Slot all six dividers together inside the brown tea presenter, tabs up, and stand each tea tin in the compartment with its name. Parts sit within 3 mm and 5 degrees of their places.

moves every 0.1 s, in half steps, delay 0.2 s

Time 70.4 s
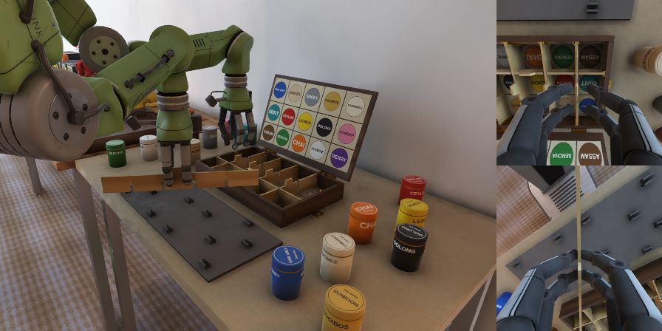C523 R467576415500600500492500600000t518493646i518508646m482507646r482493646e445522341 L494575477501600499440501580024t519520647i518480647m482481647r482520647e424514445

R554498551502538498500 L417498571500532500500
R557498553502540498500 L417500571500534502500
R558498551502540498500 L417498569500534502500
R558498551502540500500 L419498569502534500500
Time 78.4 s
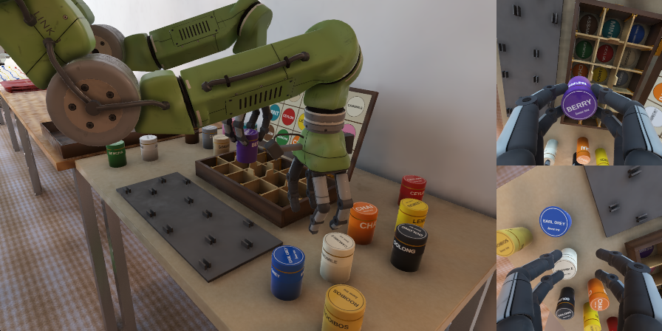C523 R531573373500600502467499594050t519467646i518533647m482533646r482467646e457520353 L504562441499600501569501573032t519524646i518476647m482475647r482525646e429513432

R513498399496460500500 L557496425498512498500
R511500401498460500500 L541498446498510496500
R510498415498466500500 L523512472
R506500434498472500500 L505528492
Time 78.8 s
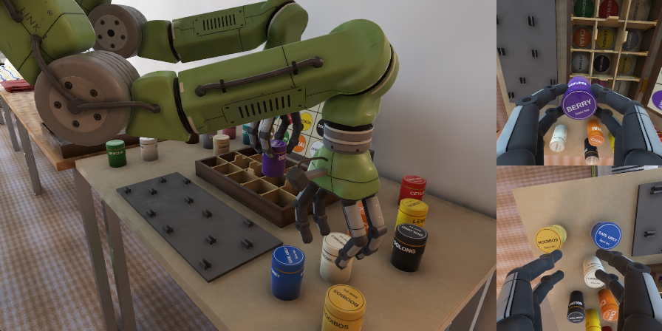C523 R534573352500600501442499581050t519467646i518533647m482533646r482467646e457519351 L518562423498600500576501565032t519524646i518476647m482475646r482525646e442503425

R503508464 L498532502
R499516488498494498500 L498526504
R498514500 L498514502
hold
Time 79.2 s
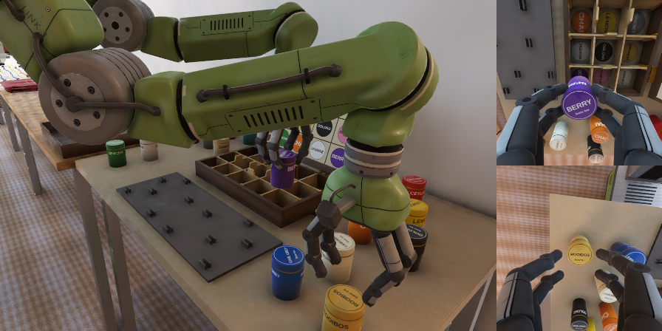C523 R536573338500600501427499568050t519467646i518533647m482533646r482467646e460518349 L521566419499600500578500563032t519524646i518476647m482475647r482525646e444501423

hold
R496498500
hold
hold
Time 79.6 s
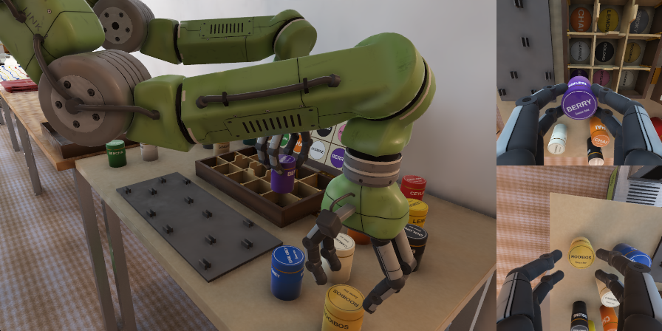C523 R536575338500600501427500568050t519467646i518533647m482533646r482467646e460519349 L522569419500600500578500563032t519524646i518476647m482475647r482525646e444502423

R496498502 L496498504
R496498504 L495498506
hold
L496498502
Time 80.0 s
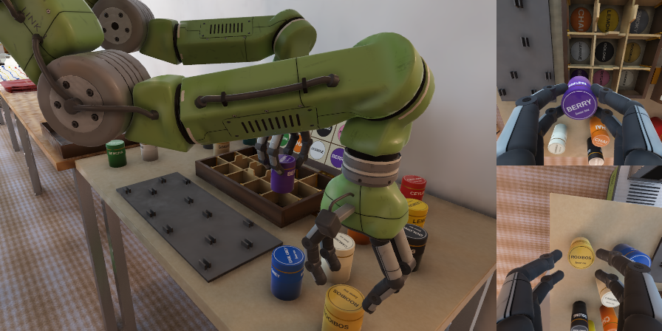C523 R536575338500600500427500568050t519467646i518533647m482533646r482467646e459519349 L521569420500600500578500563032t519524646i518476647m482475647r482525646e444502423

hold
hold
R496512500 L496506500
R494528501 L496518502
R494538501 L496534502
